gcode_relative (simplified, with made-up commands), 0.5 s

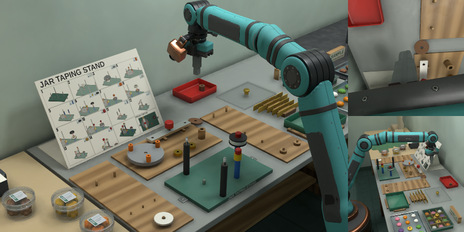R 839 -315 162, 0 0 -100, -100 2 0, 0. Base. Camera -201 1247 997, 52 -71 -48, -81 -59 0

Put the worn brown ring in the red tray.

G91 G1 X-18.3 Y23.5 Z-31.7 A0.0 B0.0 C-0.5 S63.1
